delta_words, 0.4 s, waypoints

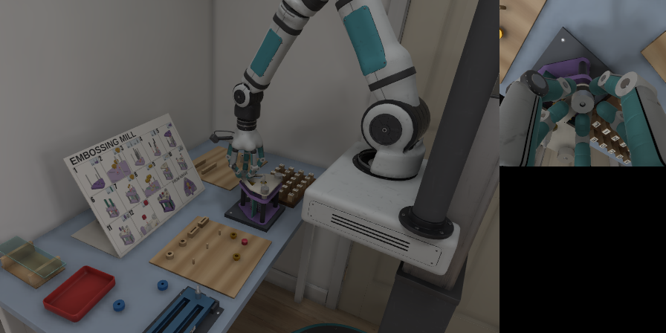R 11 540 997, 0 100 0, 66 0 75, 34, tips 0 -25 147, 24 -8 146, 14 20 146, -15 20 146, -24 -8 147. Base. Camera 686, 2 46 89, 100 -5 0

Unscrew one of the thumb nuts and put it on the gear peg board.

R right 0 cw 49 close 1t500499500i501500500m500501500r500500500l500500500
